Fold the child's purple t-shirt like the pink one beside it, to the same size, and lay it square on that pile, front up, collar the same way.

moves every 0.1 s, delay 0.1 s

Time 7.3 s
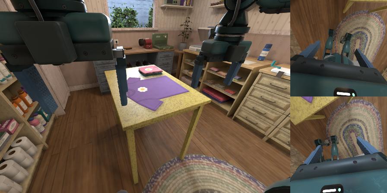C533 R555539330500600500598500518110e605486273 L477526288501600500598499519110e407486264 E490533

hold
E505510
E516535
E529563
E537580
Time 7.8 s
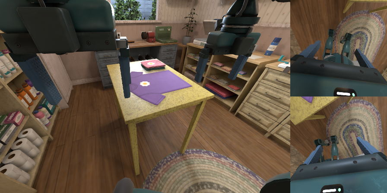C538 R559537329500600500599500514110e607485270 L479525290501600500599499515110e408484268 E492538

E535575
E524551
hold
hold
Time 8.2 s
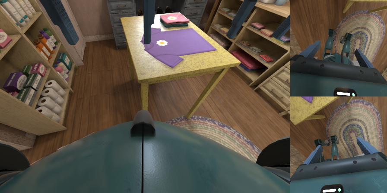C554 R572531324500600500600500501110e611479260 L487519297501600500600499502110e414478285 E500555

hold
hold
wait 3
B501498501
B503495502
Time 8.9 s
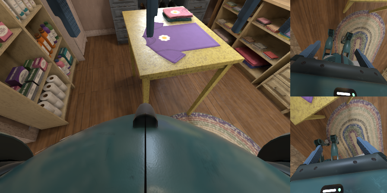C555 R573531324500600500600500500110e611479260 L488519297501600500600499501110e415478286 E500556

B505492502
B507489503
B509486505
B511482506
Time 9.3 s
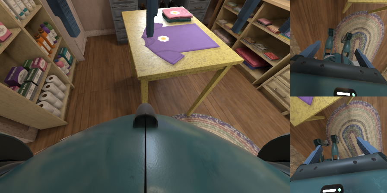C555 R573531324500600500600500500110e611479259 L488519297501600500600499501110e414478286 E500556

B512479507
B514477507
B516475508
B517472509
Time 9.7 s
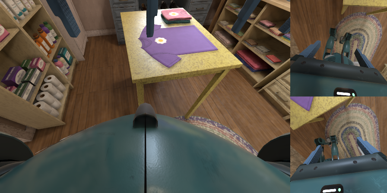C555 R573531324500600500600500500110e610479258 L488519297501600500600499501110e414478286 E500556

B518470510
B520468511
B521467511
B522465511
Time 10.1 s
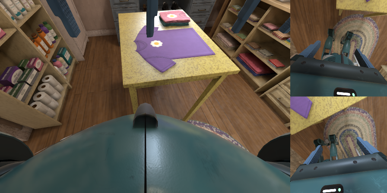C555 R573531324500600500600500500110e611479260 L488519297501600500600499501110e415478286 E500556

B522464512
B523463512
B523463512
B524462513
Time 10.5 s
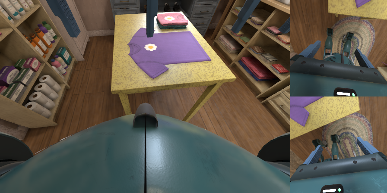C555 R573531324500600500600500500110e609479258 L488519297501600500600499501110e413478285 E500556

B524462513
B523463512
B522463512
B522464512
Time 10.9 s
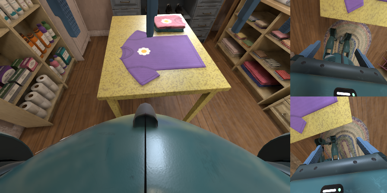C555 R573531324500600500600500500110e609479258 L488519297501600500600499501110e413478285 E500556

B522465512
B521467511
B520468510
B519470510
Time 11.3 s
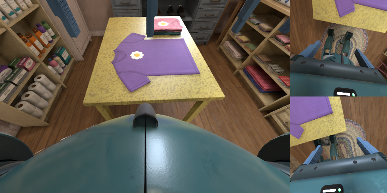C555 R573531324500600500600500500110e610479258 L488519297501600500600499501110e413478286 E500556

B517472509
B515474508
B514477508
B513480507
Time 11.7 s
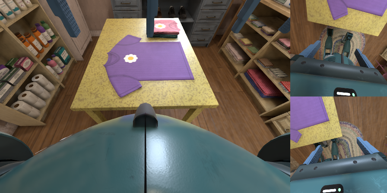C555 R573531324500600500600500500110e610479258 L488519297501600500600499501110e414478286 E500556

B511482506
B509485504
B507489503
B505492503
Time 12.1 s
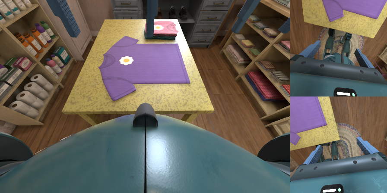C555 R573531324500600500600500500110e611479259 L488519297501600500600499501110e414478286 E500556

B503495502
hold
hold
hold
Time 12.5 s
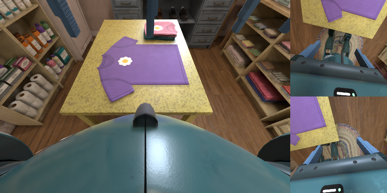C555 R573531324500600500600500500110e611479260 L488519297501600500600499501110e415478286 E500556

hold
hold
R500498500 L500498500
R500492500e500492500 L500492500e500492500
R500484500e500483500 L500484500e500483500
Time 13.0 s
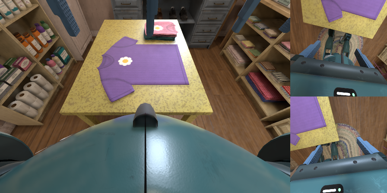C555 R573531324500600500600500500110e611479259 L488518297501600500600499501110e415478286 E500556

R500477500e500478500 L500478500e500478500
R500474500e499478500 L500474500e501478500
R500475500e499478500 L500474500e501479499
R500480500e500480500 L500479500e500480500
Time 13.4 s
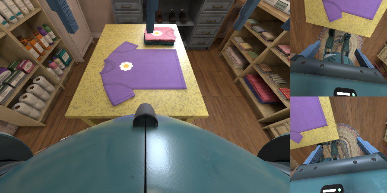C555 R573529324500600500600500500110e611480259 L488517298501600500600499501110e415479286 E500556

R500481500e500480500 L500481500e500480500
R500481500e500480500 L500482500e500480500
R500480500e500480500 L500481500e500480500
R500482500e500481500 L500482500e500481500
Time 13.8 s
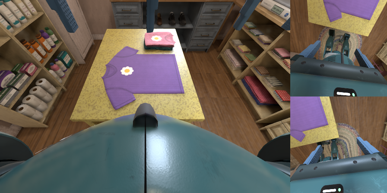C555 R573529324500600500600500500110e611480259 L488517297501600500600499501110e415479286 E500556

R500487500e501483501 L500486500e499482501
R500494500e502489501 Le499489501
R500499500 L500499500
hold
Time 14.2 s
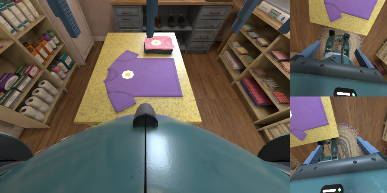C555 R573531324500600500600500500110e612479260 L488519297501600500600499501110e415478286 E500556

hold
hold
hold
R501500500500501500500
R504500499500503500500
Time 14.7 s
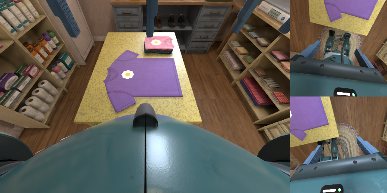C555 R573531324500600500600500500110e611479260 L488519297501600500600499501110e415478286 E500556

R509500498500506500500
R513500496500509500500
R517501494500513500500
R521502492500516500500
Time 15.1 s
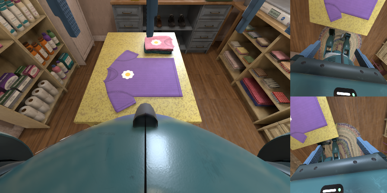C555 R576531323500600500600500491110e613480257 L488519297501600500600499501110e415478286 E500556

R525504491500519500500
R527506489499522500500e511508482
R528508486499524501500e511509480
R528510484498526502500
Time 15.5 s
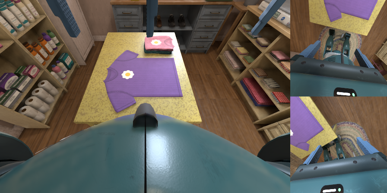C555 R587533319500600499593500462110e618483250 L488519297501600500600499501110e415478286 E500556

R528513483497528503500
R526517482497530503500
R523521481496530503500
R518523482495527504500e515528484
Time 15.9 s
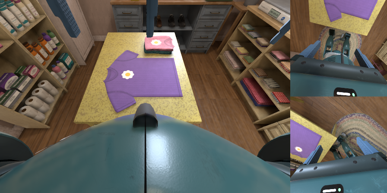C555 R599539311495600497568502426110e625491241 L488519297501600500600499501110e415478286 E500556

R513525485495523506500e516534488
R507526490497517507500e515537492
R499526496498510508500e514540497
R492525502499504509500e512541505
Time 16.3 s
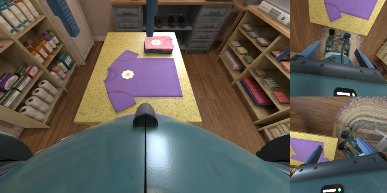C555 R605550305484599495538501407110e632506235 L488519297501600500600499501110e415478286 E500556

R485524507500499509500e510542510
R479522511501497509500e507541518
R473522515500497508500e503540523
R468523519499500508500e501536530
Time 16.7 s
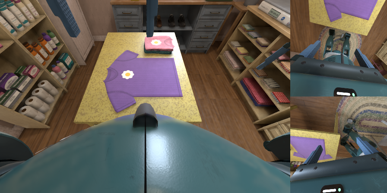C555 R599561307470595495536506407110e636524239 L488519297501600500600499501110e415478286 E500556

R466524522497504507500e497529531 Le500499501
R466523524496506504500e496520531
R465521523495507502500e493513534
R464519521495507501500e491509534
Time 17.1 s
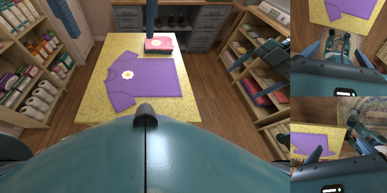C555 R586571315461592493532506406110e635538254 L488519297501600500600499501110e415478287 E500556

R463517519496506499500e489506534
R464516517496505497500e487501535
R465514516497505496500e487497532
R469512515498505494500e485493532
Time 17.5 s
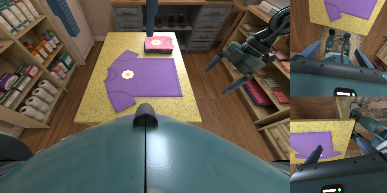C555 R568580325462592489522497403110e630540269 L488519297501600500600499501110e415478286 E500556

R472511513499504493500e485490529
R476510511499504492500e484487528
R480509510500504491500e484486525
R484507510501504491500e485485522
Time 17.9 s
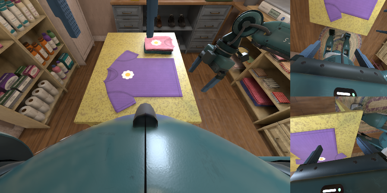C555 R555585331471595488515493401110e623536283 L488519298501600500600499501110e415478286 E500556

R487507509502504491500e485482518
R491506509503504491500e487482515
R495504509503504492500e488482512
R497504508503503492500e489483510
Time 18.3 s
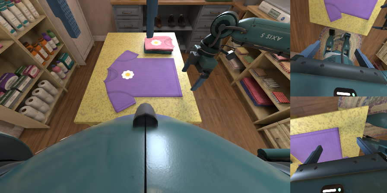C555 R550588335483598492509493401110e616529292 L488519297501600500600499501110e415478287 E500556

R499503507503503492500e489486509
R499501507503503494500e489486508
R500501505502503495500e491489506
R501501504502502496500e495491503
